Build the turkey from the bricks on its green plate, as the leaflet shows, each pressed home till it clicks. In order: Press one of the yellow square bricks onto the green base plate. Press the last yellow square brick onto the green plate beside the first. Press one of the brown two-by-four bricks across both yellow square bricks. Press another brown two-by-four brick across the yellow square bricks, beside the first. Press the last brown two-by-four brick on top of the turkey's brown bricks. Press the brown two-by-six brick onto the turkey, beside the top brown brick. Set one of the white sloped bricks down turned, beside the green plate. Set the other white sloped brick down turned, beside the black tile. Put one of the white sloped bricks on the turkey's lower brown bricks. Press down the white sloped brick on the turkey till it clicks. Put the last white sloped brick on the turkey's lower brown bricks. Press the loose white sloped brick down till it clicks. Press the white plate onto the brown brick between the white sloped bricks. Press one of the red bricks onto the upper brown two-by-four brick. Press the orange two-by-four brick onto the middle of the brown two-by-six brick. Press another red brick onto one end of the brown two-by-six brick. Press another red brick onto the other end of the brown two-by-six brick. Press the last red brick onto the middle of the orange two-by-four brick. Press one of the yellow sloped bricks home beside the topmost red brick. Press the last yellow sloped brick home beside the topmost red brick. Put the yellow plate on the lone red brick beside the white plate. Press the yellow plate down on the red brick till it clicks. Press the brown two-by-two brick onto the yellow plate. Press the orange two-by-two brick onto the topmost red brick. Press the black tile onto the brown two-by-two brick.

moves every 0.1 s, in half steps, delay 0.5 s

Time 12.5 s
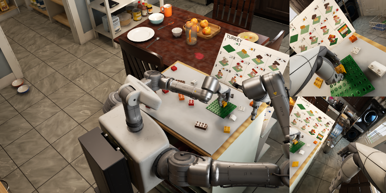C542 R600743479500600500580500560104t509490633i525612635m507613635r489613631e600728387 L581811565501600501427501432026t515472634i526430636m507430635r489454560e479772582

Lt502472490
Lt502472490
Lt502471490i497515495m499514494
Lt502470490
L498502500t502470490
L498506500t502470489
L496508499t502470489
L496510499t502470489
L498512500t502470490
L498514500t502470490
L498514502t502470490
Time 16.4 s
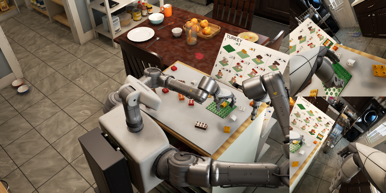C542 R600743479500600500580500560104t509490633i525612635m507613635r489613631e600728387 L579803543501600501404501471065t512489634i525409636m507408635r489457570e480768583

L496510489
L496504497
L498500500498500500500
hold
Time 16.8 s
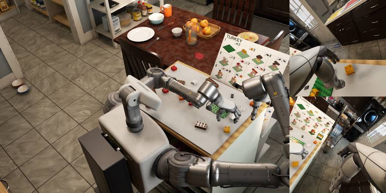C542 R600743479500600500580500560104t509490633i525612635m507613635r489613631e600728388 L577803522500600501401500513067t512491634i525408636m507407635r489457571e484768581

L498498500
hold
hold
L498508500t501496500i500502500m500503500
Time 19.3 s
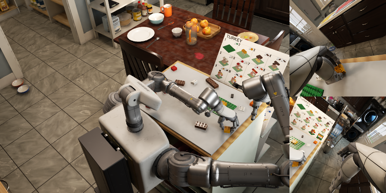C542 R600743479500600500580500560104t509490633i525612635m507613635r489613631e600728387 L577813516499600500403499526026t515470634i525428635m507428635r489456563e484772579

L488476612500544502500t502472490
L488492622500548500500t501472490
L488496618500546500500t501472490
L490504598498538500500t501472490
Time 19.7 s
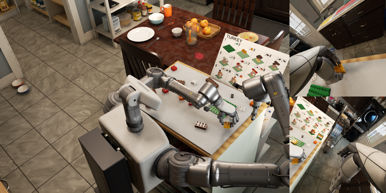C542 R600743479500600500580500560104t509490633i525612635m507613635r489613631e600728387 L576806521500600500405500532026t515470633i525428635m507428635r489455561e482767582

L493512574500530500500t501472490
L496528542500518500500t501472490
L496538518t501472490
L497534505t501472490
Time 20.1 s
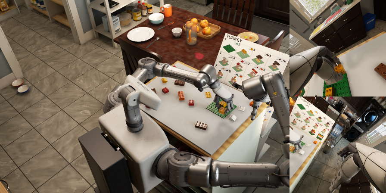C542 R600743479500600500580500560104t509490633i525612635m507613635r489613631e600728387 L574801545500600501421499561026t515470633i525428635m507428635r489453560e473755589

L496520501502500500500t501472490
Lt501472490
L498500498t501472490
Lt501472490
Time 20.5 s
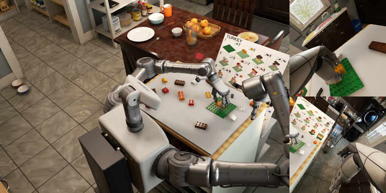C542 R600743479500600500580500560104t509490633i525612635m507613635r489613631e600728387 L573806558500600500433500575026t515470633i525428635m507428635r489453560e471755590

Lt500472490
Lt500472490i499515495
Lt500472490
Lt500472490
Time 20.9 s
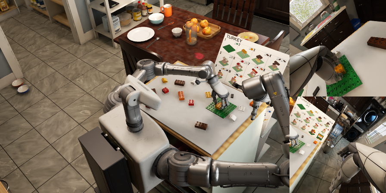C542 R600743479500600500580500560104t509490633i525612635m507613635r489613631e600728387 L573810559500600500434500575026t515470633i525428635m507428635r489453560e471757589

Lt500472490
Lt500472490
Lt500472490
Lt500472490
L500502502500498500500t500472490
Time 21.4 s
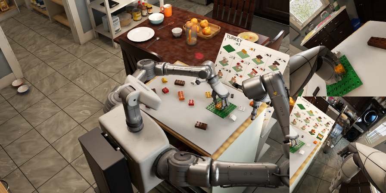C542 R600743479500600500580500560104t509490633i525612635m507613635r489613631e600728387 L573810558500600501434500575026t515470633i526428635m507428635r489453560e472757589

L504504503t500472490
L504502501500498498500t500472490
L502500500t500472490
Lt500472490
L496502499t500472490
L496502499t500472490
L498502500t500472490
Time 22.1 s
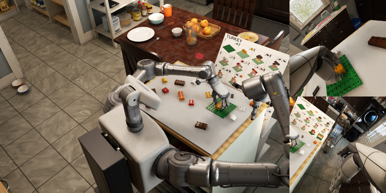C542 R600743479500600500580500560104t509490633i525612635m507613635r489613631e600728387 L574810559500600500433500574026t515470633i526428635m507428635r489453560e472758589

Lt500472490
Lt500472490
Lt500472490
Lt500472490
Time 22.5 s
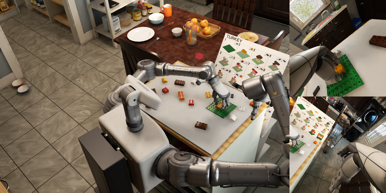C542 R600743479500600500580500560104t509490633i525612635m507613635r489613631e600728387 L574811559501600501432500574026t515470633i526428635m507428635r489453560e472758589

Lt500472490
Lt500472490
Lt500472490
Lt500472490
Lt500472490
L498504500t500472490
L498506500t500472490
L496508499t500472491
L496510501t500472490
L498512502t500472490m499514495
L498514502t500471490
L496516501t500471490
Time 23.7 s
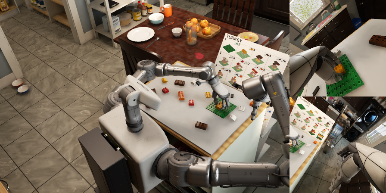C542 R600743479500600500580500560104t509490633i525612635m507613635r489613631e600728387 L574811559501600501432500574026t515470633i526428635m507428635r489453560e472758589

L496514501t499471490
Lt499472490
Lt499472490
Lt499472490
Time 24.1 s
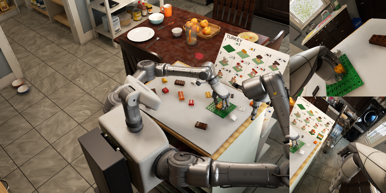C542 R600743479500600500580500560104t509490633i525612635m507613635r489613631e600728387 L574812559501600501432500574026t515470633i526429635m507428635r489453560e472759589

Lt499472490
Lt499472490
Lt499472490
Lt499472490
Lt499472490
Lt499478493i498511497m500510496
L498510502t499493498i499504499m500504499
L498504502t500501500i500499500m499500500
L496502501m499499500
L496498501i500499500m500499500
L496486499t500500499i500499500m500499500
L494472499t500502500i500497500m500497500
L485456503500496500500t499507500i500493500m500493500r500501503
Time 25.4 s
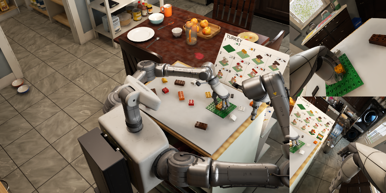C542 R600743479500600500580500560104t509490633i525612635m507613635r489613631e601728388 L574812559501600501432500574026t515471633i526428635m507428635r489453560e472759589

L471450512500492500500t498510500i500490500m500491500r500501506
L444464525500484500500t498511500i500489500m500489500r500501506
L419486539500476500500t498510500i499489500m500489500r500501506e411478529
L398498549500470500500t499509500i499491500m500491500r500502504
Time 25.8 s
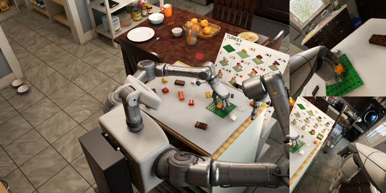C542 R600743479500600500580500560104t509490633i525612635m507613635r489613631e600728387 L574811559501600501432500574030t515473633i526426635m507426635r489453560e472759589

L387500553498468500500r500502504
L385500552498468500500t499503500
L386500550498468502500
L388500551500468502500
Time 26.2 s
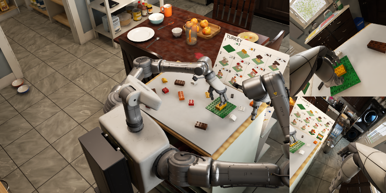C542 R600743479500600500580500560104t509490633i525612635m507613635r489613631e600728387 L570803561501600501429500571046t514480633i526418635m507418635r489454565e464754593

L387500553500468502500
L385498552500466502500
L385500552500466502500
L387500553500468500500
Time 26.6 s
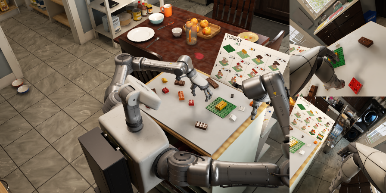C542 R600743479500600500580500560104t509490633i525612635m507613635r489613631e600728387 L548802572501600501415501553067t512490633i525407635m507408635r489457571e436749597

L388500551498468500500
L388498551498466502500
L390500549500468502500
L403504544500472502500
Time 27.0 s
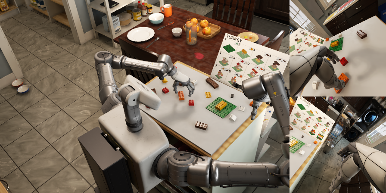C542 R600743479500600500580500560104t509490633i525612635m507613635r489613631e600728387 L520802585501600501404500527068t512491633i525407635m507407635r489457571e409739594

L421510535500476502500
L449514522500484502500
L473514511
L489510504
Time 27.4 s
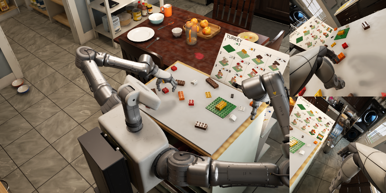C542 R600743479500600500580500560104t509490633i525612635m507613635r489613631e600728387 L496802596501600500400501502068t512491633i525407635m507407635r489457571e389722583

hold
L499498496502498500500
hold
L498498498500500500500
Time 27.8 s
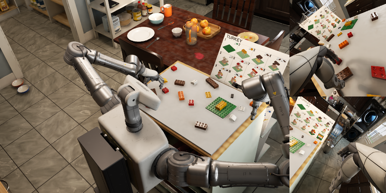C542 R600743479500600500580500560104t509490633i525612635m507613635r489613631e601728388 L479805604501600500401500485068t512491633i525407635m507407635r489457571e383710575

hold
L500498498
hold
hold
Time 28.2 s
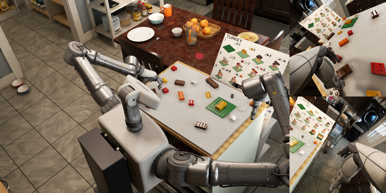C542 R600743479500600500580500560104t509490633i525612635m507613635r489613631e601728388 L478806605500600500401500484068t512491633i525407635m507407635r489457571e382710574

hold
hold
hold
L500498498
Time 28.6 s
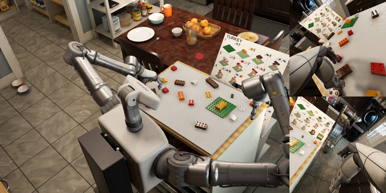C542 R600743479500600500580500560104t509490633i525612635m507613635r489613631e601728388 L478806605500600500401500484068t512491633i525407635m507407635r489457571e382710574

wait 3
L501508496t501495500i500504500m500503500
L503520495t501491500i500508500m500507500
L503526496t502489500i500511500m500510500
L500526498t502489500i500511500m500511500
L498520498t502490500i500511500m500511500
L499510496t501491500i500511500m500511500
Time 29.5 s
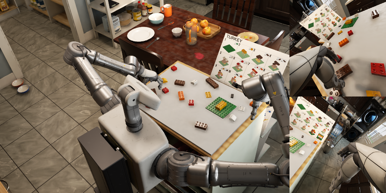C542 R600743479500600500580500560104t509490633i525612635m507613635r489613631e601728388 L478806605500600500401500484068t512491633i525407635m507408635r489457571e382710575

L499504496t501492500i500510500m500511500
Lt501492501i500504500m500505500
Lt500498500m500501500
Lt501486496i499506498m500506497r500499498
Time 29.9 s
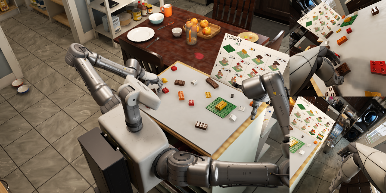C542 R600743479500600500580500560104t509490633i525612635m507613635r489613631e601728388 L478812604500600500401500484042t514478633i525420635m507419635r489457571e383714577

Lt502475491i498512496m499512495r500500497
Lt503472490i498514496m499514494r500500497
Lt503471489i498516495m499516494r500500497
Lt503471490r500500497
Lt502472490r500500497
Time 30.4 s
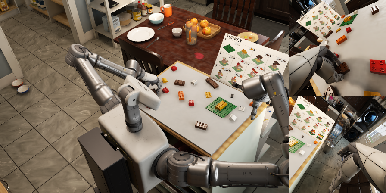C542 R600743479500600500580500560104t509490633i525612635m507613635r489613631e601728388 L478813604500600500401500484029t515473635i526428636m507428636r489457571e383715577

Lt502471490r500499497
L500496498t502471489m500515494r500499497
L503484496t502471489r500499497
L509468494t502471489r500499497
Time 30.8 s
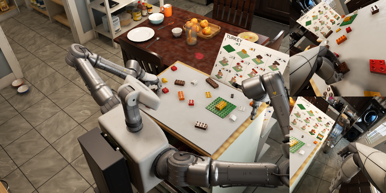C542 R600743479500600500580500560104t509490633i525612635m507613635r489613631e601728388 L478813604500600500401500484026t515471634i525429635m506429635r489456568e383715577

L530448484500508500500t502471490
L553438472500516500500t502471490r500499498
L582452459500524500500t502471490r500499499
L602478451500530500500t502471490e550572553
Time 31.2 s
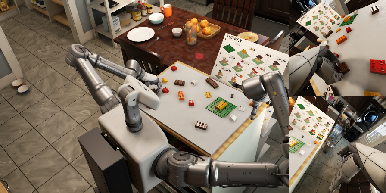C542 R600743479500600500580500560104t509490633i525612635m507613635r489613631e601728388 L478813604500600500401500484026t515471634i525429635m506429635r489456564e383715577

L610494449500532500500t502471490
L613496447500532500500t502471490
L613498445500534498500t502471490
L613496445500534498500t502471490
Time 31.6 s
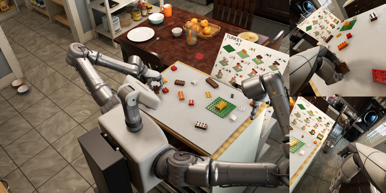C542 R600743479500600500580500560104t509490633i525612635m507613635r489613631e601728388 L485804601500600500401500489026t515471634i525429635m507429635r489454561e384714577

L613496445498532498500t502471490
L613498445500532498500t502471490e630552524
L613498445500532498500t502471490
L613496445500532498500t502471490
